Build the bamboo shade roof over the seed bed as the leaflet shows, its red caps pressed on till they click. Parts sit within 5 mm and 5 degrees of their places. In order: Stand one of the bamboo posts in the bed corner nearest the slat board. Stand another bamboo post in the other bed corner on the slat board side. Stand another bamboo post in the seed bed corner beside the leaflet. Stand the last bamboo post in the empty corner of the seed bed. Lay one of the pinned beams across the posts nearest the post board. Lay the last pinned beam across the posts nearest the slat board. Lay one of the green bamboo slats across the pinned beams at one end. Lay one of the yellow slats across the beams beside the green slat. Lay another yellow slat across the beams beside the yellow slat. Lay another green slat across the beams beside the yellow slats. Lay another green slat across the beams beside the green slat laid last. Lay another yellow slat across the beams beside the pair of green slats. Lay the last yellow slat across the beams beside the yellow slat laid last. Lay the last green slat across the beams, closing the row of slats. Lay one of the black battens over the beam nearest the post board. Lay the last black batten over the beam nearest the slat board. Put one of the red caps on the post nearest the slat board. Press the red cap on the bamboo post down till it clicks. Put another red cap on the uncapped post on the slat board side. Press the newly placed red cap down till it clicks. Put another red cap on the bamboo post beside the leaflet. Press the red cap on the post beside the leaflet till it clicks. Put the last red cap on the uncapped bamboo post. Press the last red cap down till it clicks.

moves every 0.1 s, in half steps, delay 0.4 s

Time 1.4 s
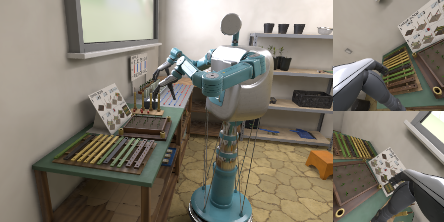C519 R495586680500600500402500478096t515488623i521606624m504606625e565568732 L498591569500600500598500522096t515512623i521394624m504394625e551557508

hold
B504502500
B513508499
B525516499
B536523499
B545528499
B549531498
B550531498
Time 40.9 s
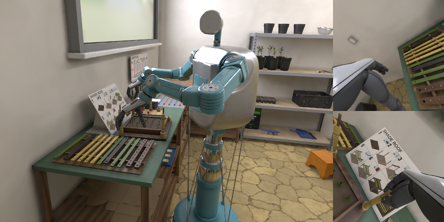C519 R440620677497600504401498488012t514535625i521561626m503562626e535576695 L461605497500600500598500521096t515512623i521394624m504394625e539558453

R500512500
R500510500
R500510500
R500510500
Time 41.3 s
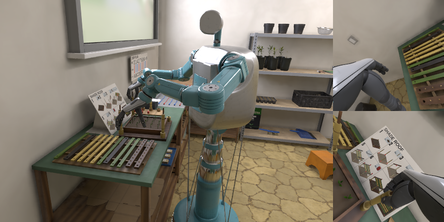C519 R440623677497600504401498488012t514535625i521561626m503562626e535577695 L461605497500600500598500521096t515512623i521394624m504394625e539558453

R500508500
R500506500
hold
hold
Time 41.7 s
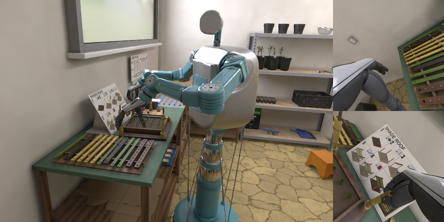C519 R440625677497600504401498488012t514535625i521561626m503562626e535578694 L461605497500600500598500521096t515512623i521394624m504394625e539558453

R500502500
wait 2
Rt500505499i500497499m500497499
Rt501500500i500500501m500499500
Rt500499500i500501500m500501500
Rt500499500i500502500m500502500
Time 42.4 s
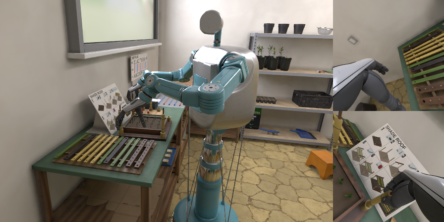C519 R440627677497600504401497488012t514535625i521561626m503562626e536579694 L461605497500600500598500521096t515512623i521394624m504394625e539558453

Rt500498499i500502499m500503499
Rt500498500i500503500m500503500
Rt500491499i500507499m501507499
Rt500490500i500507500
Rt501493499m501504499
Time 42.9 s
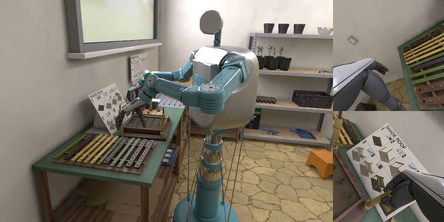C519 R440627677497600504401498488015t514533625i522563626m503564627e536579694 L461605497500600500598500521096t515512623i521394624m504394625e539558453

Rt501497500
Ri499500500
Rm500499500
R500486500
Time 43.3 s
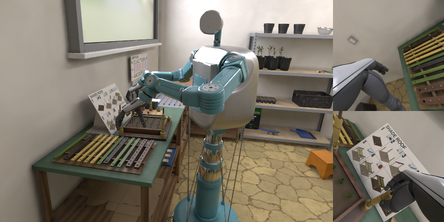C519 R440627677497600504401498488030t514525625i522570626m504571625e536579694 L461605497500600500598500521096t515512623i521394624m504394625e539558453

R500460500
R500434500
R500416500
R507412511
R522418534500502500500
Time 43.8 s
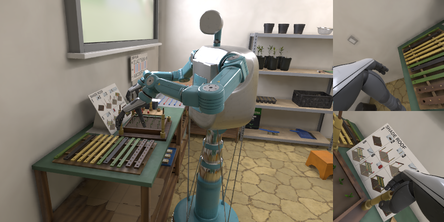C519 R440626677497600504401498488032t515523624i521571626m504570625e535578694 L461605497500600500598500521096t515512623i521394624m504394625e539558453

R543436562e541484517
R560458593500500500500e554510506
R568476614501496498500
R567484623499492497500
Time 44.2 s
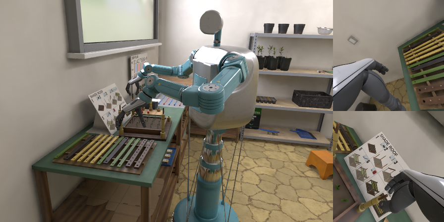C519 R440613677497600504401497488032t515523624i521571626m504570625e535571698 L461605497500600500598500521096t515512623i521394624m504394625e539558453

R565492623499488497500
R564506625498482496500
R562522620499476495500
R557538609499472495500
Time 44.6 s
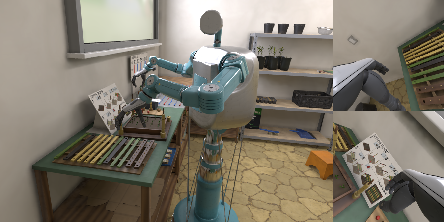C519 R451600695497600504401497487032t515523624i521571626m504570625e545571700 L461605497500600500598500521096t515512623i521394624m504394625e539558452

R543540585499476495500
R525534552499484497500
R510524522501492498500
R505516507
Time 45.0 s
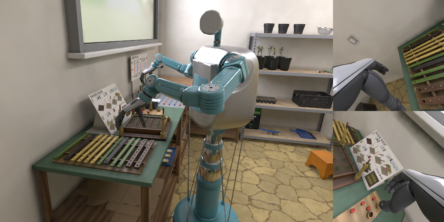C519 R463600718498600501403498477032t515523624i521571626m504570625e550571700 L461605497500600500598500521096t515512623i521394624m504394625e539558452

hold
R500504500
hold
hold
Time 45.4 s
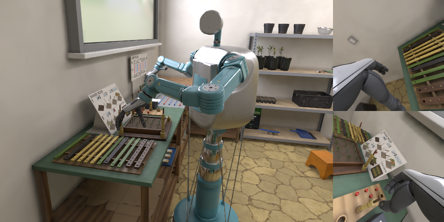C519 R470607733500600500407499463032t515523624i521571626m504570625e546568701 L461605497500600500598500521096t515512623i521394624m504394625e539558452

hold
hold
R501526498t500499500m500501500
R501554498
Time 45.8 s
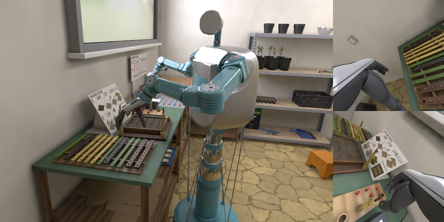C519 R471608733500600500407500463032t515523624i521571626m504570625e546569701 L461605497500600500598500521096t515512623i521394624m504394625e539558453

R501574498
R500574500
R500562500
R500544500500500500500
R500526500
